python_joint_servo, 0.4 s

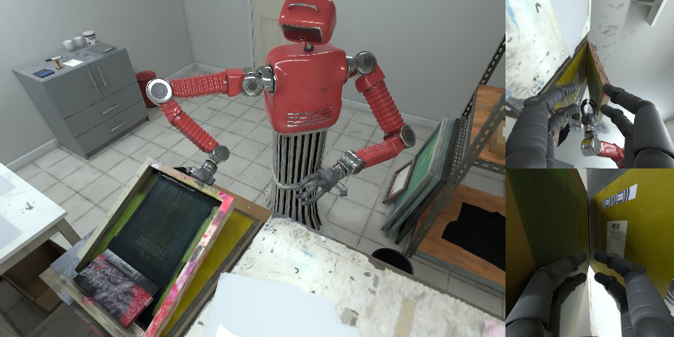R joints 11 96 -63 134 -20 -86 -48, 359 -578 135, 68 -67 -30, -21 22 -95, 10, tips 18 -11 146, 18 15 147, -18 14 147, -18 -13 146. L joints 44 24 -66 108 -126 23 1, 471 -155 179, 30 -93 -19, 18 -14 97, 34, tips 18 26 147, 18 -25 146, -18 -25 147, -18 25 147. Torso joints 450. Camera 1097 -434 946, -72 12 -68, 21 98 -5
right.servo_j([0.199, 1.684, -1.096, 2.339, -0.351, -1.497, -0.833])
right.gripper.move(0.010)
right.move_thumb(0.018, -0.011, 0.146)
right.move_index(0.018, 0.015, 0.147)
right.move_middle(-0.018, 0.014, 0.147)
right.move_ring(-0.018, -0.013, 0.146)
left.servo_j([0.771, 0.418, -1.144, 1.884, -2.201, 0.406, 0.026])
left.gripper.move(0.034)
left.move_thumb(0.018, 0.026, 0.147)
left.move_index(0.018, -0.025, 0.146)
left.move_middle(-0.018, -0.025, 0.147)
left.move_ring(-0.018, 0.025, 0.147)
torso.move(0.450)

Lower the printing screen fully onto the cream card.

right.servo_j([0.197, 1.665, -1.091, 2.394, -0.397, -1.602, -0.872])
right.gripper.move(0.016)
right.move_thumb(0.018, -0.016, 0.147)
right.move_ring(-0.018, -0.014, 0.146)
left.servo_j([0.770, 0.419, -1.143, 1.885, -2.201, 0.406, 0.026])
left.gripper.move(0.035)
left.move_index(0.018, -0.024, 0.146)
left.move_middle(-0.018, -0.026, 0.146)
